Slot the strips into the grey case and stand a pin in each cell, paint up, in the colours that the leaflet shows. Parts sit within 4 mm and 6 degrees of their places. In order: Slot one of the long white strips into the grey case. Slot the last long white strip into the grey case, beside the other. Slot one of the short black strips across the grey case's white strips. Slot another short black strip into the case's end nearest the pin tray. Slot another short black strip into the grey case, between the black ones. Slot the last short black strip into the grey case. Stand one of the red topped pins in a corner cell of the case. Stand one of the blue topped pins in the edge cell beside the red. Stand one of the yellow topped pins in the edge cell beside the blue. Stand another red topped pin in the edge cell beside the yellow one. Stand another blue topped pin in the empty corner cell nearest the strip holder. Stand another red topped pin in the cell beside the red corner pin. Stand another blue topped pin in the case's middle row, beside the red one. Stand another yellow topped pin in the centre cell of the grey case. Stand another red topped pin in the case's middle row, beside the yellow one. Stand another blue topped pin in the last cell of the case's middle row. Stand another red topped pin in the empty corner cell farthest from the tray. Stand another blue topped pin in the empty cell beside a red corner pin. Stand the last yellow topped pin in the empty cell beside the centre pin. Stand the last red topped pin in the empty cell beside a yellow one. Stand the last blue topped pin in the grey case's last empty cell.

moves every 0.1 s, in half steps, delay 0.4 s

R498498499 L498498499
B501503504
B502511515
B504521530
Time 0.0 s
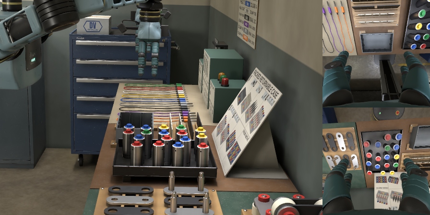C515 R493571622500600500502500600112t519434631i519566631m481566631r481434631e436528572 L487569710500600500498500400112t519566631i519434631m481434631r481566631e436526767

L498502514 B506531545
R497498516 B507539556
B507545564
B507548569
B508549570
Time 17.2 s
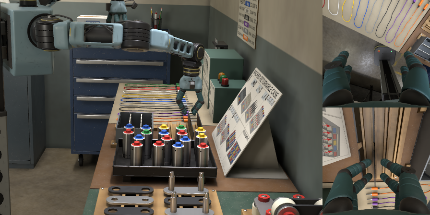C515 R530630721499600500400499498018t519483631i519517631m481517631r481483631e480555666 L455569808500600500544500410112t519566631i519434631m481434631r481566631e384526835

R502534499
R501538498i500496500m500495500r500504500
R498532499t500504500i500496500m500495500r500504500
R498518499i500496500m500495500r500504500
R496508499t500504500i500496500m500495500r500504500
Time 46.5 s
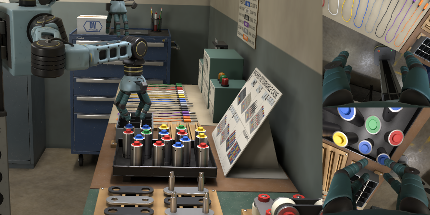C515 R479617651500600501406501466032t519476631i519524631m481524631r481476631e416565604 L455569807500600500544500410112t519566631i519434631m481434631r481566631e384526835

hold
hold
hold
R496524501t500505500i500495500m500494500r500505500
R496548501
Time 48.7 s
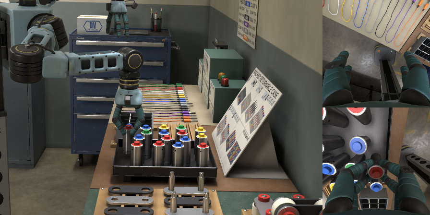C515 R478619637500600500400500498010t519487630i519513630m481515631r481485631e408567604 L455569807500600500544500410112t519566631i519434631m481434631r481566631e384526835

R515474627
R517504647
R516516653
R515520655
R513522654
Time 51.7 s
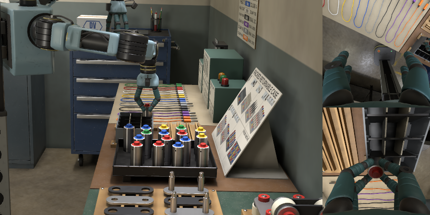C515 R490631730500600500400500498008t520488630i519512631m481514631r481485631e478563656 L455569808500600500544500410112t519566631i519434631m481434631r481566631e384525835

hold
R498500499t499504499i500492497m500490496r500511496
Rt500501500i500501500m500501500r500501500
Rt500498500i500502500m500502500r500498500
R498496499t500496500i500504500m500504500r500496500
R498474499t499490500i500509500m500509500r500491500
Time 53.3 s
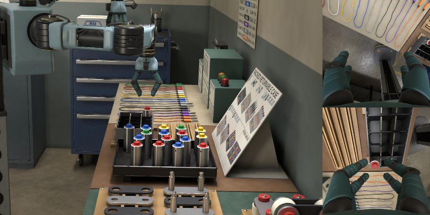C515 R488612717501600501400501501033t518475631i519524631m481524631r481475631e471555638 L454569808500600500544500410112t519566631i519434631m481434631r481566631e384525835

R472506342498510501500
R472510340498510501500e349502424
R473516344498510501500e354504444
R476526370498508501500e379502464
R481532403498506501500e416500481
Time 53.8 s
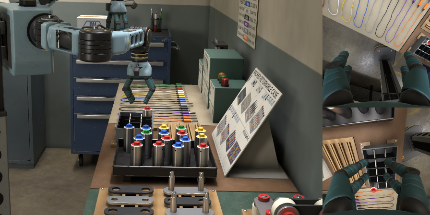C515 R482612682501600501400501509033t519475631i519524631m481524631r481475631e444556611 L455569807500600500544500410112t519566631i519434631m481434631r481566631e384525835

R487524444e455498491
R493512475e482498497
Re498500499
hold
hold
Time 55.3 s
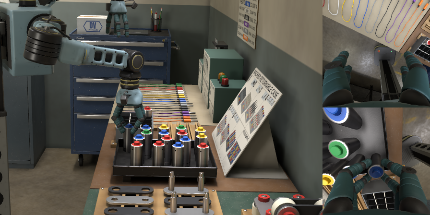C515 R477627652500600500401500515016t519484632i519517631m481516632r481483631e420555604 L455569807500600500544500410112t519566631i519434631m481434631r481566631e384526834

Rt500513495i500483492m500479491r500520492
R498494501t500511495i500485493m500482492r500517492
R498472501t499507497i500489496m500485494r500513495
R499442504t499507497i500489495r500514494e494506498
R501404523t499508496i500487494m500482492r500516493e510510501
R506380550498498499500t499509496i500485493m500480491r500518492
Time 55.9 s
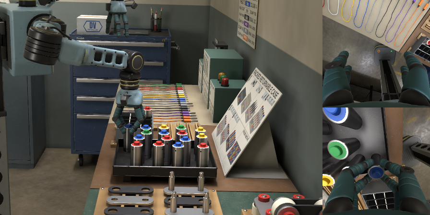C515 R477627652500600500401500515008t519488630i519513630m481515631r481485631e420555604 L455569807500600500544500410112t519566631i519434631m481434631r481566631e384526834

R513396591500494500500t499510496i500484493r500519492
R522432625500490500500
R525472649500488500500m500480491
R527496658500488500500
R524510659502488501500
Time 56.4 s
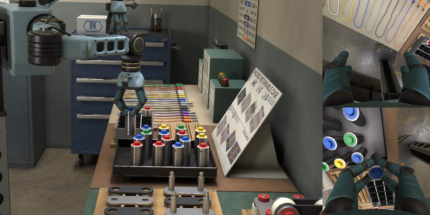C515 R479609659500600500401500514008t519489630i519512630m481515631r481485631e425556605 L454569807500600500544500410112t519566631i519434631m481434631r481566631e384526835

R522518659502488501500e635498608
R523522657502488499500e619498620 Le504504501
R522526652502488499500e602500628
R520526631
R514526602502494499500
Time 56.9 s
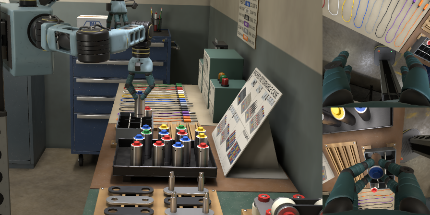C515 R485608692499600499400499505007t519489630i519512630m481515631r481485631e458555621 L455569807500600500544500410112t519566631i519434631m481434631r481566631e384525835

R507516560503496497500
hold
hold
hold
R498496501
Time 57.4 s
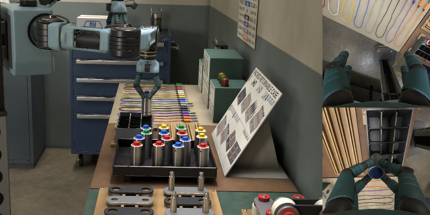C515 R490615719499600499400499499007t519489630i519512630m481515631r481485631e474557644 L455569808500600500544500410112t519566631i519434631m481434631r481566631e384526835

hold
R498506501
R496516501
R496528501
R498536499
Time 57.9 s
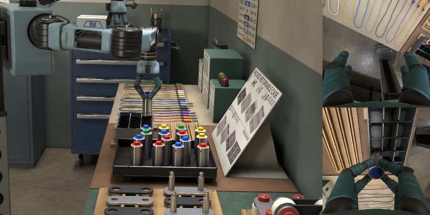C515 R490615719500600500400500498007t519489630i519512630m481515631r481485631e474557644 L455569807500600500544500410112t519566631i519434631m481434631r481566631e384526835

R499554498
R499566498
R497560497
R497542497
R496520499
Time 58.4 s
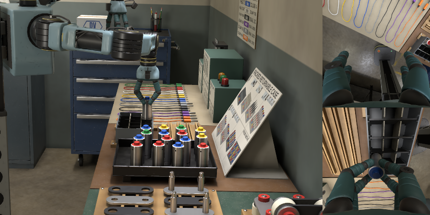C515 R490623720500600500400500498007t519489630i519512630m481515631r481485631e474560645 L455569808500600500544500410112t519566631i519434631m481434631r481566631e384526835

hold
hold
hold
R498500499i500485493
R498502499t499504498i500491496m500487494r500513495
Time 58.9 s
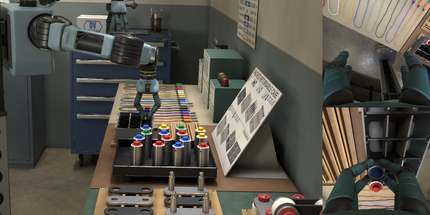C515 R490633719500600500400500498007t519489630i519512630m481515631r481485631e474563646 L455569807500600500544500410112t519566631i519434631m481434631r481566631e384526835

Rt499495500i500503499m500499498r500501498
R498498499t499488501i500511501m500508500r500492500
R498480499t499488501i500512501m500509500r500491500
R498454499t500490502i500511502m500510501r500491501
R499416498t500496501i500505501m500504500r500496501
R500392487t500499500i500501500r500499500e498458487
R508402452t500501500i500499500
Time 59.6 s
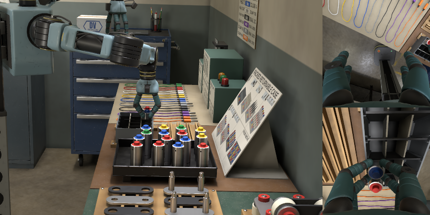C515 R490632719500600500400500498025t518479630i519520630m481520631r481479631e474563645 L455569808500600500544500410112t519566631i519434631m481434631r481566631e384526835

R518428411r500501500
R527464381t500501500
R529490365
R531504359498500501500
R532508357
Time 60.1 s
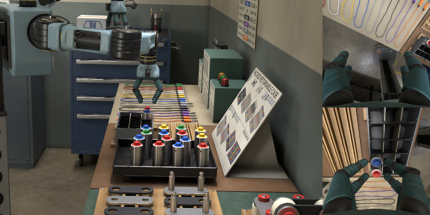C515 R491615715501600501400501498033t518475631i519524631m481524631r481476631e471556638 L454569808500600500544500410112t519566631i519434631m481434631r481566631e384526835

R531508359
R529508358
R529508358
R528510362
R523516386
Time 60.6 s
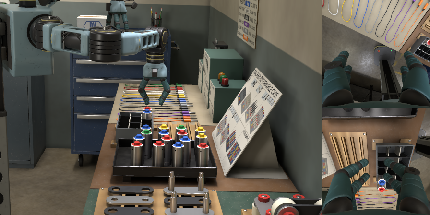C515 R498613685500600501400500498032t518476631i519524631m481524631r481476631e455557619 L455569807500600500544500410112t519566631i519434631m481434631r481566631e384526835

R517522415
R508518450
hold
hold
hold
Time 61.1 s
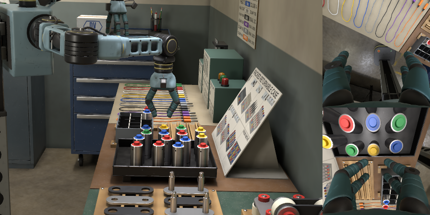C515 R504616657499600501400500498032t518476631i519524631m481524631r481476631e443556611 L455569807500600500544500410112t519566631i519434631m481434631r481566631e384526835

hold
R498524499t500506500i500495500m500495500r500505500
R498548499
R498552499t500506500i500495500m500495500r500505500
R498538501t500506500i500495500m500495500r500505500
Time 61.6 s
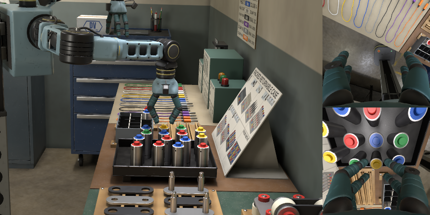C515 R505618653500600500400500498032t518476631i519524631m481524631r481476631e442556610 L455569807500600500544500410112t519566631i519434631m481434631r481566631e384526835

R498520501t500506500i500495500m500495500r500505500
Rt500506500i500495500m500501500r500505500
Rt500501500i500499500m500499500r500501500
Rt500505497i500492497m500491497r500508497
Rt500510495i500485493m500483493r500515493
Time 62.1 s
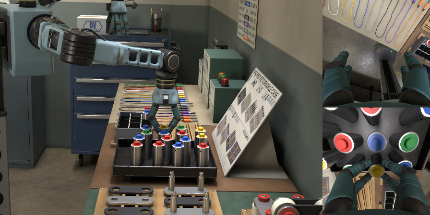C515 R505627652500600500400500498016t518485631i519517631m481518631r481483631e443557611 L455569807500600500544500410112t519566631i519434631m481434631r481566631e384526835

Rt500513494i500481491m500480491r500520491
Ri500483492m500481492
R498494501i500484493r500518492
R498470501t499510496
R496440505
R488406532
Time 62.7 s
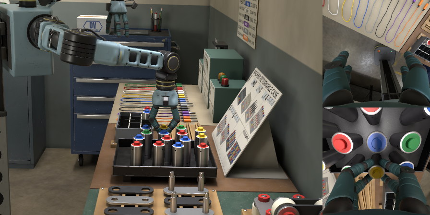C515 R505627652500600500400500498009t519488630i519514630m481516630r481486630e443557611 L455569807500600500544500410112t519566631i519434631m481434631r481566631e384526835

R479388565
R469410606
R462444635
R457482652e577498552
R454502657e583496564 Le502494499
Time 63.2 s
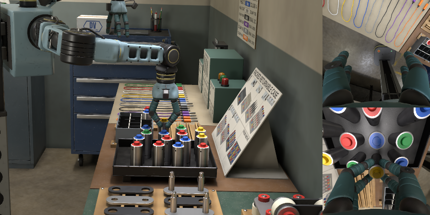C515 R505617655500600500400500498009t519489630i519514630m481516630r481486630e443556611 L455569807500600500544500410112t519566631i519434631m481434631r481566631e384526835

R453516659e588498578
R453520653e587500586
R459524632e571504584
R468524603e554506572
R478516562
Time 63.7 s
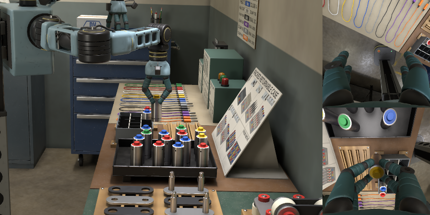C515 R497610685500600499400500498009t519489630i519514630m481516630r481486630e459556622 L455569807500600500544500410112t519566631i519434631m481434631r481566631e384526835

hold
hold
R498496501
hold
hold
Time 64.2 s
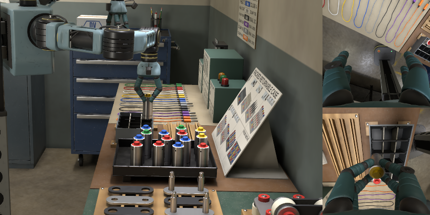C515 R491615709500600499400500498009t519489630i519514630m481516630r481486630e470557635 L455569808500600500544500410112t519566631i519434631m481434631r481566631e384525835

R498504501
R498514499
R498526499
R498536499
R498554499
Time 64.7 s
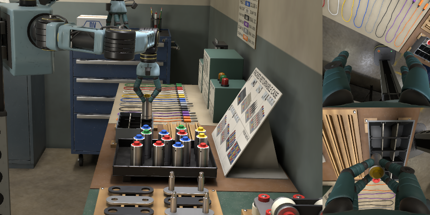C515 R491616709500600500400500498009t519489630i519514630m481516630r481486630e470557636 L455569807500600500544500410112t519566631i519434631m481434631r481566631e384525835

R498568499
R496560499
R496542499
R496520499
hold
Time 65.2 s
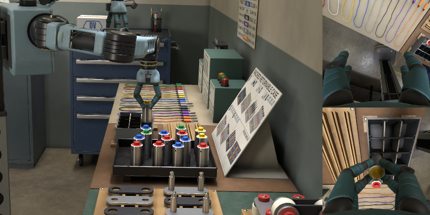C515 R491625709500600500400500498009t519489630i519514630m481516630r481486630e470560636 L455569807500600500544500410112t519566631i519434631m481434631r481566631e384525835

hold
Rt499509496i501484493m501481491r501518491
hold
R498498501t499507497i501488495m501486494r501514494
R498500501t500502499i500496498m500495498r500505498
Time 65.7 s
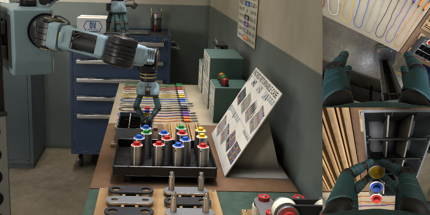C515 R491633709500600500400500498009t519489630i519514630m481516630r481486630e470562637 L455569807500600500544500410112t519566631i519434631m481434631r481566631e384525835

Rt500499500i500501500m500501500r500499500
Rt500497500i500503500m500503500r500497500
R498496499t500495500i500505500m500505500r500495500
R498476499t499489500i500510500m500509500r500491500
R498448499t499488501i500511501m500508501
R499408496t499493501i500506501m500503501r500496501
R503386484t500499500i500501500r500499500
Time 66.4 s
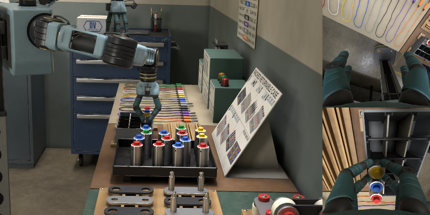C515 R491633709500600500400500498016t519485630i519517630m481519630r481482631e470562637 L455569807500600500544500410112t519566631i519434631m481434631r481566631e384525835

R520404447t500501500i500499500
R538442407m500499500
R552480373
R556502360
R557510356
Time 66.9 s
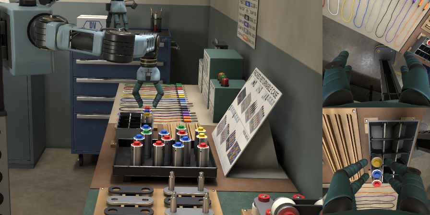C515 R492615706500600500400500498033t518476631i519525631m481525631r481476631e468557633 L454569808500600500544500410112t519566631i519434631m481434631r481566631e384525835

R557512356
R557512354
R557514354
R557514354
R556512358
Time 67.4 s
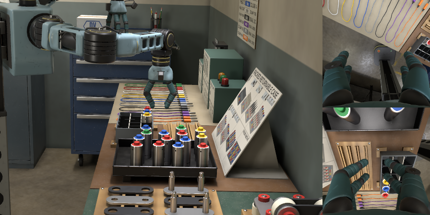C515 R504614677500600501400500498033t518476631i519524631m481524631r481476631e454556618 L455569807500600500544500410112t519566631i519434631m481434631r481566631e384526835

R549510377
R537508402
R521506442
R508502473
hold
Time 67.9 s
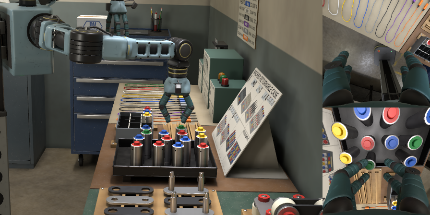C515 R517617646499600501400499498033t518476631i519524631m481524631r481476631e448556614 L455569807500600500544500410112t519566631i519434631m481434631r481566631e384526835

R498498499
hold
R498502501t500505500i500496500m500494500r500504500
R498524501
R498546501t500505500i500496500m500494500r500504500
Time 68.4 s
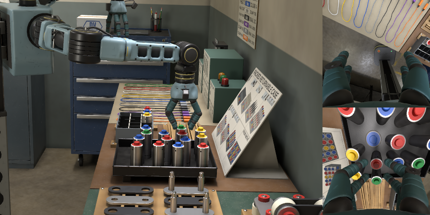C515 R520618638500600500400500498033t518476631i519524631m481524631r481476631e447556613 L455569807500600500544500410112t519566631i519434631m481434631r481566631e384526835

R498550499t500505500i500496500m500494500r500504500
R498536501t500505500i500496500m500494500r500504500
R496520501t500505500i500496500m500499499r500504500
Rt501500500i500496500m500500499r500504500
Rt500499500i500499501r500504501
Rt500502500i500499500m500498500r500501500
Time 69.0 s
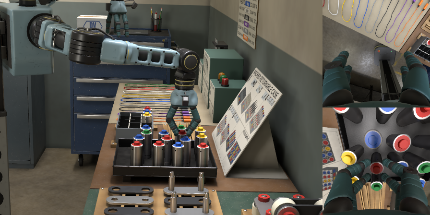C515 R520625638499600500400499498020t518483631i519519631m481517632r481481631e448557614 L455569807500600500544500410112t519566631i519434631m481434631r481566631e384526835

Rt500507497i500493497m500491497r500507497
Rt500511496i500486494m500485494r500513494
Ri500487495m500486495
R498494499
R498470499m500486495r500512495
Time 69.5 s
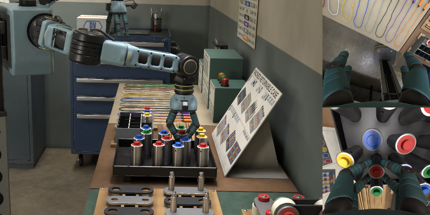C515 R520627638500600500400500498015t519485631i519516631m481516631r481485631e448557614 L455569807500600500544500410112t519566631i519434631m481434631r481566631e384526835

R498440501i500488495
R497396503t499509496i500486494m500484493r500514494
R494364507t499510496i500484493m500482492r500516493
R484364525t499511496i500483493r500517493
R473386550m500482492
R456436587
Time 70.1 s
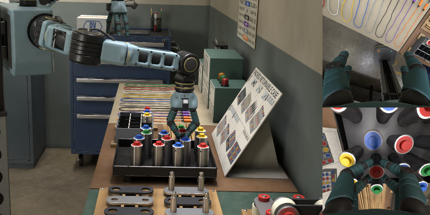C515 R520622638500600500400500498011t519488630i519515630m481515631r481486630e447556613 L455569807500600500544500410112t519566631i519434631m481434631r481566631e384526835

R443480617
R432514632
R428528637
R428534639
R428536639
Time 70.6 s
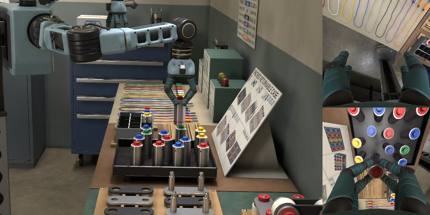C515 R515600648500600500400500498010t519488630i519514630m481515631r481486630e447554613 L455569807500600500544500410112t519566631i519434631m481434631r481566631e384526835

R428538637e556512544
R431538634e561512553
R440538614e554512551
R453532588
R468520551
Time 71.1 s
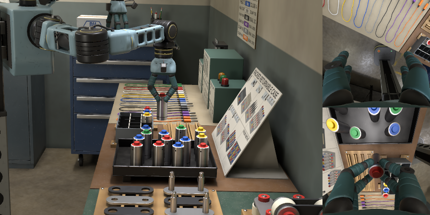C515 R501607678500600499400500498010t519488630i519514630m481515631r481486630e455557619 L455569807500600500544500410112t519566631i519434631m481434631r481566631e384525835

R484508525
hold
hold
hold
R496504501
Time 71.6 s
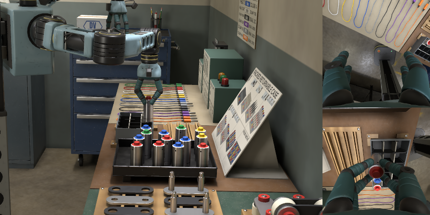C515 R491615698500600499400500498010t519488630i519514630m481515631r481486630e463559627 L455569808500600500544500410112t519566631i519434631m481434631r481566631e384526835

R496514501
R496526501
R496536501
R496554499
R496566499
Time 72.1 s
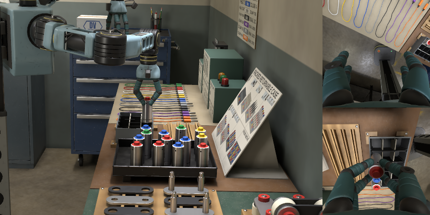C515 R491616698500600500400500498010t519488630i519514630m481515631r481486630e463559627 L455569807500600500544500410112t519566631i519434631m481434631r481566631e384526835

R498560499
R498542499
R496520501
hold
R496496501
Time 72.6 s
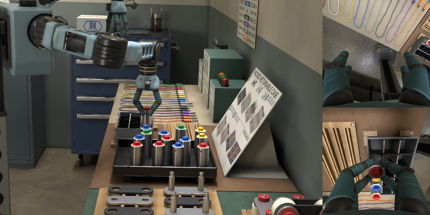C515 R491628698500600500400500498010t519488630i519514630m481515631r481486631e464563628 L455569807500600500544500410112t519566631i519434631m481434631r481566631e384526835

hold
hold
R498500499t499510495i500484493
Rt499505497i500490495m500488495r500511495
Rt499495500i500501499m500500499r500499499
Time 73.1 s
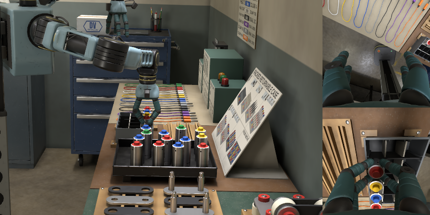C515 R490633698500600500400500498010t519488630i519514630m481515631r481486630e464564628 L455569807500600500544500410112t519566631i519434631m481434631r481566631e384526835

R498496499t499489501i500509501m500508500r500491500
R498476499t499489501i500510501m500510500r500490500
R498450499t500491501i500510501m500510501r500491501
R497414495t500497501i500505501m500504501r500496501
R497394482i500501500
R499416439t500501500r500501500
R500454394r500501500
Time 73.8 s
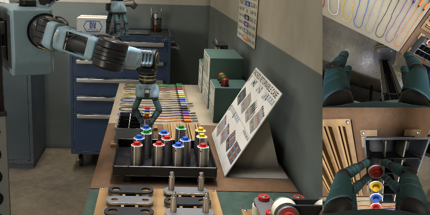C515 R490631698500600500400500498028t518477631i519522631m481522631r481478631e463563628 L455569808500600500544500410112t519566631i519434631m481434631r481566631e384526835

R501488363
R500506352
R500512350
R499512354e400480450
R499510375
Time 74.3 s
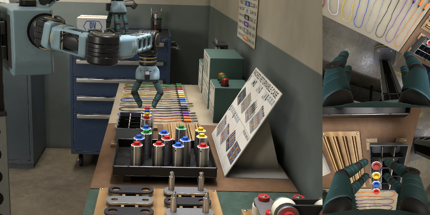C515 R491615686500600500400500498032t519476631i519524631m481525631r481476631e452557617 L455569808500600500544500410112t519566631i519434631m481434631r481566631e384526835

R498508401
R499504441
hold
hold
hold
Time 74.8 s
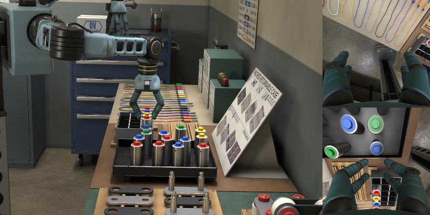C515 R491617656500600501400500498032t519476631i519524631m481525631r481476631e431552606 L455569807500600500544500410112t519566631i519434631m481434631r481566631e384525835

hold
R496526501t500506500i500495500m500494500r500505500
R496550501
R498554501t500506500m500494500r500505500
R498538501t500506500i500496500m500494500r500505500
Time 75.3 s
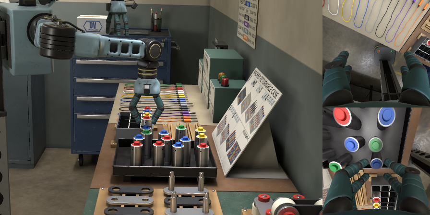C515 R491618650500600500400500498032t519476631i519524631m481525631r481476631e430552606 L455569807500600500544500410112t519566631i519434631m481434631r481566631e384525835

R498520501t500506500i500496500m500494500r500505500
Rt500503500i500496500m500497500r500505500
Rt500500499i500496500m500500499r500505499
Rt500504498i500497499m500494498
Rt500510497i500490496m500486495r500511496
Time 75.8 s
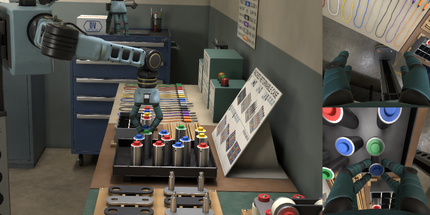C515 R491627650499600500400499498017t519485632i519518631m481517632r481483631e431552606 L455569807500600500544500410112t519566631i519434631m481434631r481566631e384525835

Rt500514495i500483493m500480492r500518492
Rt499514494i500482492m500479491r500519491
R496494499t499510496i500486494m500483493r500515493
R498474499t499508497i500489495m500486494r500512495
R497448503
